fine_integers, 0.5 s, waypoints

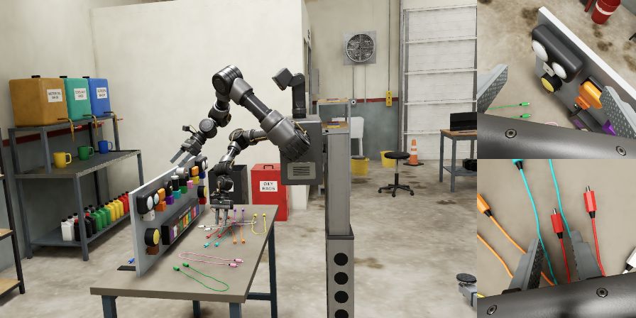R 478 -169 874, 8 33 -94, 97 -23 0, 33. L 587 163 1265, 63 43 -65, 56 -83 0, 110. Base. Camera 23 1906 1584, 16 -97 -17, -99 -15 -5
47823,-16876,87368,-22786,-17964,-3929,3336,58722,16251,126526,-25293,-7709,-11730,11000,0,0,0

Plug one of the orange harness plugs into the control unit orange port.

48442,-14971,82052,-22796,-17960,-3930,2736,58726,16279,126518,-25294,-7710,-11728,11000,-2,0,3
